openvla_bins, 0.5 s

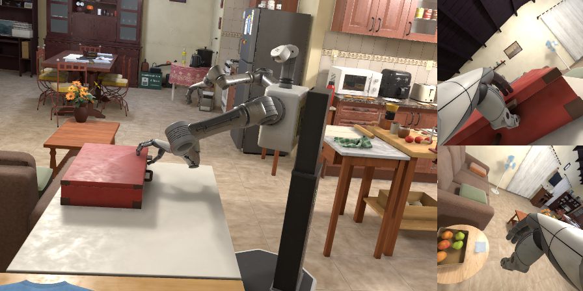R -149 -249 2464, -18 93 32, -89 -29 36, 43, tips 14 21 134, 25 80 136, 7 80 136, -11 81 131. L -354 56 1995, -75 65 12, 65 70 30, 55, tips 13 -16 134, 25 -87 135, 7 -88 135, -12 -86 132. Base. Camera 762, 11 -95 -29

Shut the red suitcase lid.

128 128 128 128 128 128 107 128 128 128 128 128 128 128 128 128 128 128 128 128 130 129 128 128 128 127 128 128 128 129 130 128 127 130 129 128 127 128 128 128 128
